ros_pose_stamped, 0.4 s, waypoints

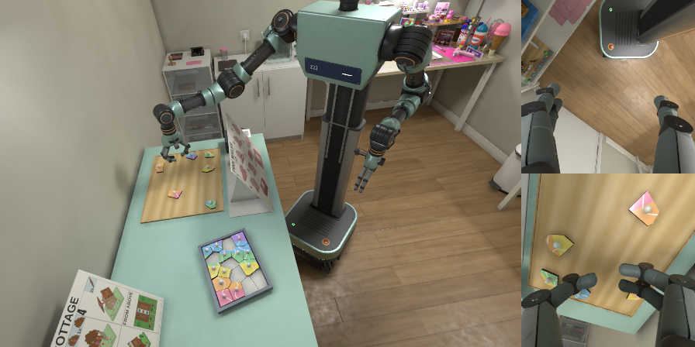R 562 -516 127, 0 0 -100, 94 -33 0, 26, tips 0 -22 129, 12 21 131, -12 21 131. L 173 243 85, -1 -3 -100, -100 7 0, 126, tips 0 75 145, 12 -74 147, -12 -74 147. Base. Camera 1085 403 930, -56 -46 -69, -59 80 -5
right_pose: {position: {x: 0.5618, y: -0.5156, z: 0.1266}, orientation: {x: 0.816, y: 0.578, z: 0.001, w: 0.002}}
right_gripper: {position: 0.0262}
right_thumb: {thumb_x: 0.0000, thumb_y: -0.0223, thumb_z: 0.1294}
right_index: {index_x: 0.0115, index_y: 0.0213, index_z: 0.1312}
right_middle: {middle_x: -0.0115, middle_y: 0.0206, middle_z: 0.1308}
left_pose: {position: {x: 0.1730, y: 0.2431, z: 0.0846}, orientation: {x: 0.683, y: -0.730, z: 0.010, w: 0.013}}
left_gripper: {position: 0.1261}
left_thumb: {thumb_x: 0.0000, thumb_y: 0.0751, thumb_z: 0.1454}
left_index: {index_x: 0.0115, index_y: -0.0741, index_z: 0.1465}
left_middle: {middle_x: -0.0115, middle_y: -0.0741, middle_z: 0.1465}
base: {forward: 0.0000, left: 0.0000, turn_left: 0.000}

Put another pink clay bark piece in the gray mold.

right_pose: {position: {x: 0.4836, y: -0.5705, z: 0.0875}, orientation: {x: 0.915, y: 0.404, z: 0.001, w: 0.001}}
right_gripper: {position: 0.0259}
right_thumb: {thumb_x: 0.0000, thumb_y: -0.0227, thumb_z: 0.1295}
right_index: {index_x: 0.0115, index_y: 0.0208, index_z: 0.1311}
right_middle: {middle_x: -0.0115, middle_y: 0.0207, middle_z: 0.1307}
left_pose: {position: {x: 0.1728, y: 0.2424, z: 0.0850}, orientation: {x: 0.683, y: -0.730, z: 0.010, w: 0.013}}
base: {forward: -0.0002, left: -0.0007, turn_left: 0.000}
